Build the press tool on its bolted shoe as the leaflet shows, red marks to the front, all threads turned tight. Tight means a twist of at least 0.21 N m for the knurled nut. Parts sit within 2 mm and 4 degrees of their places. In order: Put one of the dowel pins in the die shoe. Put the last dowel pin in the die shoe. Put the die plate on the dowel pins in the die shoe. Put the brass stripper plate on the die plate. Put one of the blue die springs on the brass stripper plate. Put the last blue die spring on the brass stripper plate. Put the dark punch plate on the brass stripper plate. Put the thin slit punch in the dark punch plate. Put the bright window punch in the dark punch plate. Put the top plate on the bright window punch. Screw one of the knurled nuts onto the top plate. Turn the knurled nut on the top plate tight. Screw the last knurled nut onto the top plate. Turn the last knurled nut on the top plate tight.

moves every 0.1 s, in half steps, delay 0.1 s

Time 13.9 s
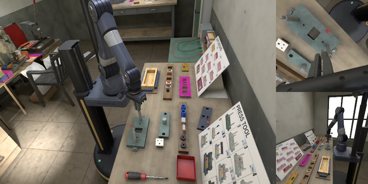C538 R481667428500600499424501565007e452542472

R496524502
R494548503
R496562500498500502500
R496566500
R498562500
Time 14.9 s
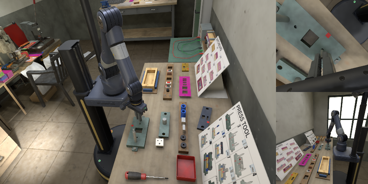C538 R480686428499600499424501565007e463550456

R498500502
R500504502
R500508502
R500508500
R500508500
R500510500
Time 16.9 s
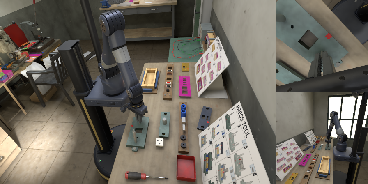C538 R481691429500600498424501565008e466553452

hold
hold
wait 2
R498476502
R498450502
R500426500
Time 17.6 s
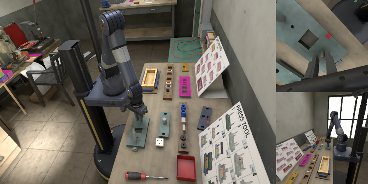C538 R480687429500600498424501565018e463549456

R502408500
R508406503
R519418508502500500504
R541448515
R562474521
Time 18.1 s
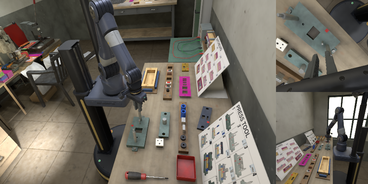C538 R483665430500600498424501565022e452542475

R581496529
R591510534
R595518536
R593518534
R593520534
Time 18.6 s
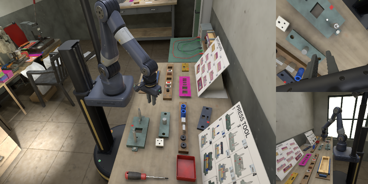C538 R507666438499600499424500565022e465545473

R593520534
R595520536
R591520536
R593520534
R593522534
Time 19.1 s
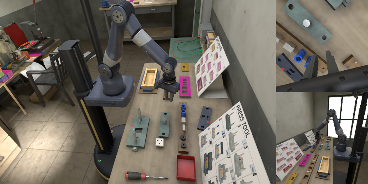C538 R533671448499600499424500565022e483552473

R583532531
R568544526
R544548516
R519544506
R504526500
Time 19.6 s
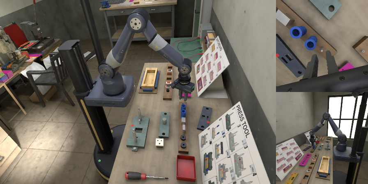C538 R551681455499600499424500565022e497562473

hold
hold
R496498500
R496502500
R496518502
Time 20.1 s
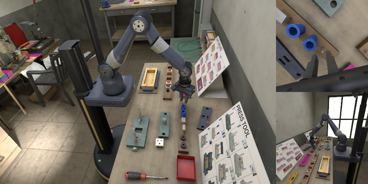C538 R551684455500600499424501565022e498562472

R496534504
R498534504
R498526500
R498514498
hold
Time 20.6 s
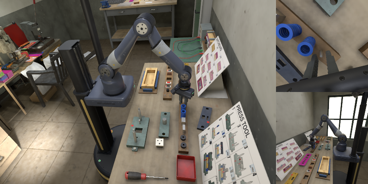C538 R551691455500600499424501565022e502566471

hold
R498498500500498500491
hold
hold
hold
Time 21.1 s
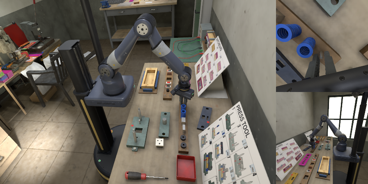C538 R551691455500600499424501564013e502566471

R498498500500500498487
hold
hold
hold
hold
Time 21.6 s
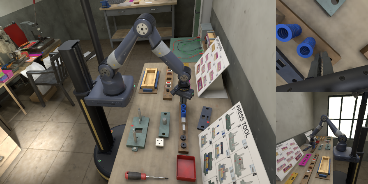C538 R551691455501600499424502564007e502566471

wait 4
R496498500
hold
hold
R496474500
R496446500
R492420497
R483410487
R462424473
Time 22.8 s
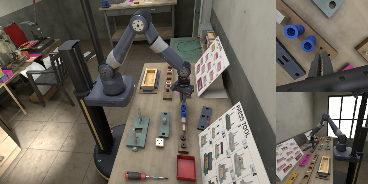C538 R550678455501600499424501564007e492558474

R440448461
R425468448
R417480443
R413488439
R415490439
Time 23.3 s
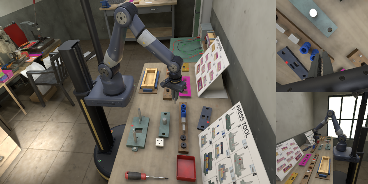C538 R531668442501600499424501565007e477550470

R413490439
R411490439
R413490439
R413490439
R411490439
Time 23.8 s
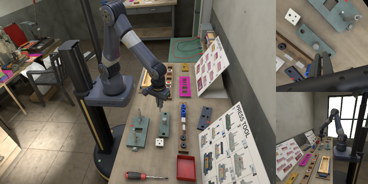C538 R508665426501600499424501565007e464546467

R411490439
R413494439
R414498437
R425518446
R436542455
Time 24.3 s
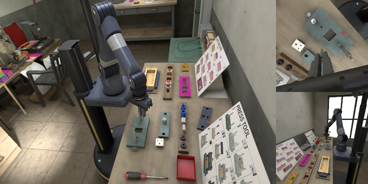C538 R484664410501600499424501565007e455546461

R459570471
R479590484
R492582495
R498558500
R500530502
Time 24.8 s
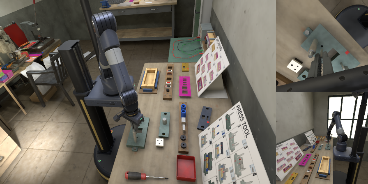C538 R476683404500600499423500564007e459554445

R500510502500502500500
hold
hold
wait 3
R502500500
hold
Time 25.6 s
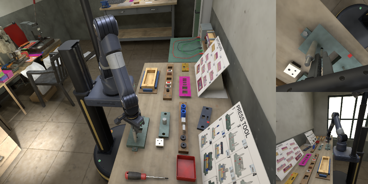C538 R476686404500600499424501565007e460555444

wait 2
R498500502
R498504502
R498508502
R498510500
R498510500
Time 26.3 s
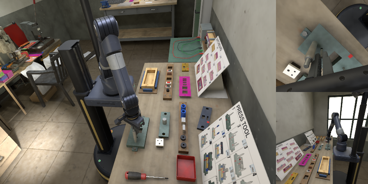C538 R476688405500600499424501565007e460556443

R500508500
R500508502
R500510502
R500510502
R498510500
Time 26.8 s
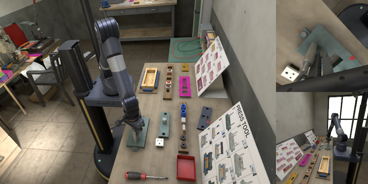C538 R476690405500600499424501565007e461557441

R498506500
hold
R500502502
hold
hold
R500500500
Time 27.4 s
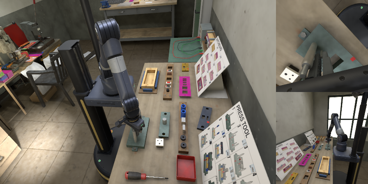C538 R476691404500600499424501565007e461558440

hold
hold
hold
R500500500500500500511
hold
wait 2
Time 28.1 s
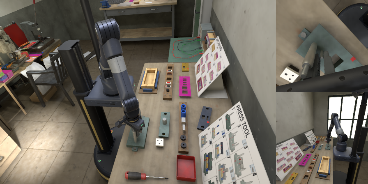C538 R476691404500600499424500565018e461558440

hold
hold
R498474502
R498446502
R500420502
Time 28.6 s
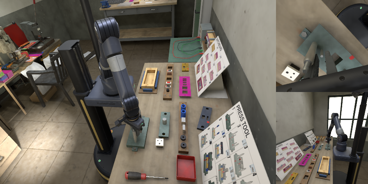C538 R476685404500600499424501565018e459554445

R500408500
R500414496
R499436488
R499466468502506500500
R498490448502514500540
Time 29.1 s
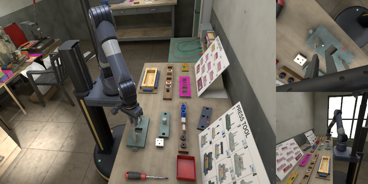C538 R476666401500600499425501566018e454548456

R496502434500524500540
R496506428500532500540
R496510426500536500540
R498514426500536500534
R496516428498534500500
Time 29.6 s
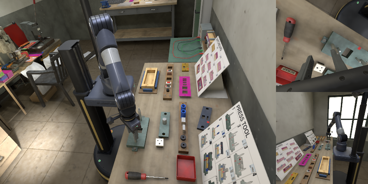C538 R474668382500600500447500585053e455555442

R496520428498534500500
R496522428500534500500
R496522428500534500500
R496522428498534500500
R496524428498534500500
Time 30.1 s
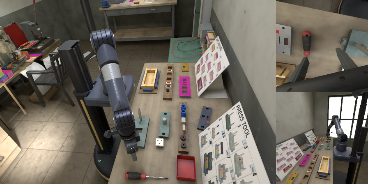C538 R473674362500600500478500597069e456567428

R496524428498536500500
R498524428498534500500
R498528428500534500500
R496532428500534500500
R496540426498530500500
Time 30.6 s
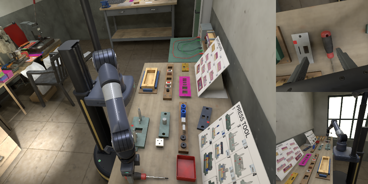C538 R472682341500600500511500599069e457584414

R496546430498522498500
R497544444
R497534460498502500500
R498518480
hold
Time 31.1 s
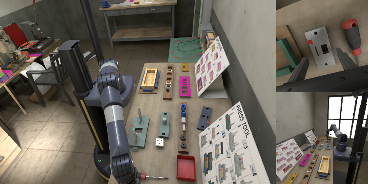C538 R471692327500600499521501598069e457604405

hold
hold
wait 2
R494512504
R491526507
R493534507
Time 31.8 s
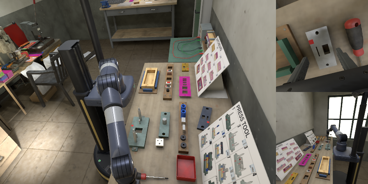C538 R471694328500600499521501598069e456604405

R496532504
R500526502
R500518502
R500508502
hold
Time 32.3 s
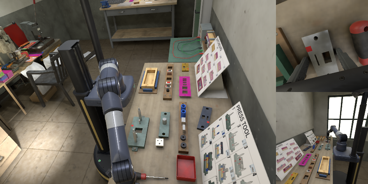C538 R470701328500600499521501598069e456608404

hold
R500498502500500500492
hold
hold
hold
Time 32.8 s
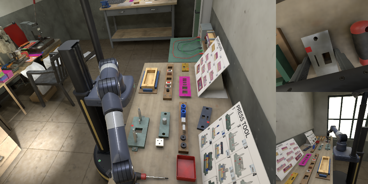C538 R470702328500600499521501598061e456608404

R500498502500500500460
R500498502500500500460
R500498502500500500490
R500498502500500500490
R500498502500500500490
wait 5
R501470508
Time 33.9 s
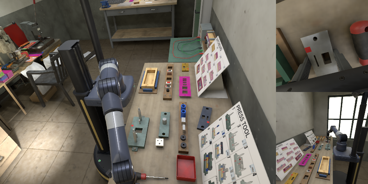C538 R470702328500600499521501598056e456608404

R502442518
R503414532498508500500
R502404550500516500500
R503414560500526500500
R503438564500534500500
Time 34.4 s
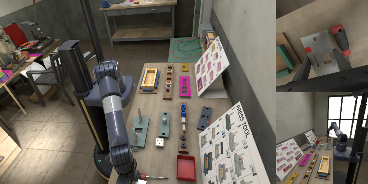C538 R471683338500600499532501595056e456586413

R505456564500536500500
R505462564500536500500
R506466566500538500500
R505468564502538498500
R503470564502536498500
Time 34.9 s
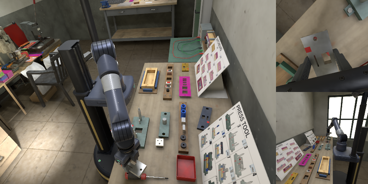C538 R473674356500600499563501578056e456570425

R504470566500536500500
R506472566500536500500
R506472566500536500500
R503476564500536500500
R505480564502536500500
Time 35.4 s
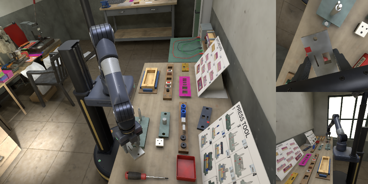C538 R474668373500600498586501551056e456558438

R505484564502536500500
R505486564500536500500
R505488564500538500500
R506490566500538500500
R503492564500536500500
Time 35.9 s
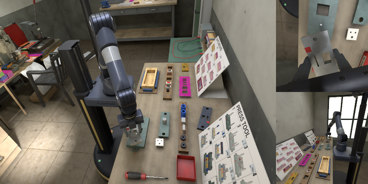C538 R476666390500600499598500518056e455551450

R503494564500536500500
R503494564502536500500
R506494566502534500500
R506494566500526500500
R506498566500518500500
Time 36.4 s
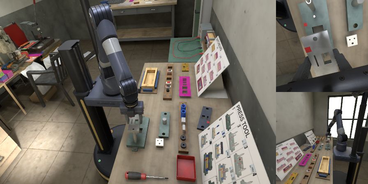C538 R477666408500600499599500486056e454546461

R503506556500510500500
R501520540
R502552520
R501580508
R498576502
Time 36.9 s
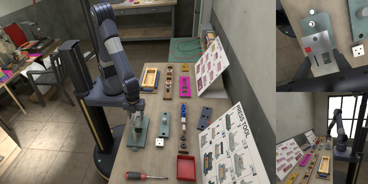C538 R478678417500600499598500482056e458548457

R498556502
R498528502
hold
hold
hold
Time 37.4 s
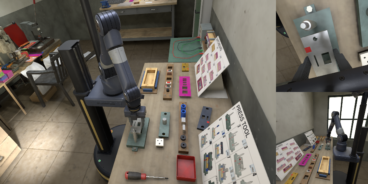C538 R478686417500600499598500482056e461552450

R500496500
R500500500
R500504500
R500506500
R500506500
R500506500
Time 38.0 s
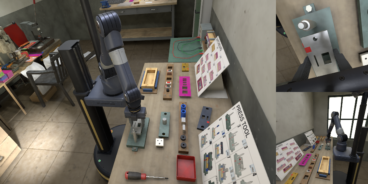C538 R478688417500600499598500482056e462553448

R498506502
R498506502
R498506502
R500506500
R500506500
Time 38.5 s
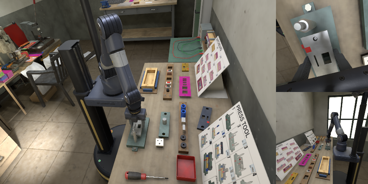C538 R478691417500600499598500482056e464555446

R500506500
R498506500
R498506500
R500506502
R500506502
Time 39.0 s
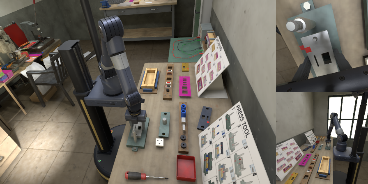C538 R478694417500600499598500482056e465557444

R498508502
R498506500
R500506500
R498504502
hold
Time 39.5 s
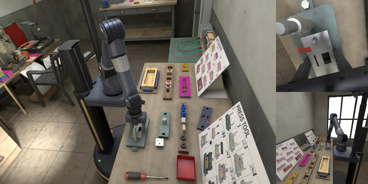C538 R478697417500600499598500482056e466558441

hold
hold
R500496500
hold
hold
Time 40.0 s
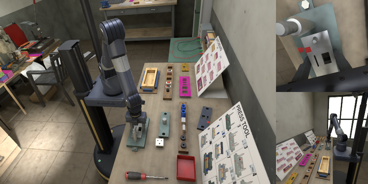C538 R478697417500600499598500482056e466559441

hold
R498500502500500500510
hold
hold
R500498500
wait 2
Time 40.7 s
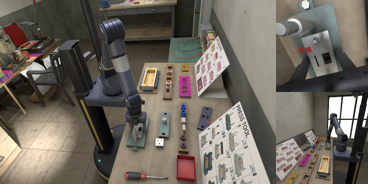C538 R478697417500600499598500482066e466558441

R500474502
R503444506
R512418519
R521406534
R526404544
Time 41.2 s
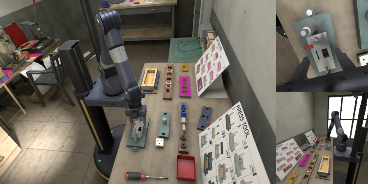C538 R481681421500600499598500482066e460548457

R530412552
R537434561
R542456569500500500504
R549482578
R556498590
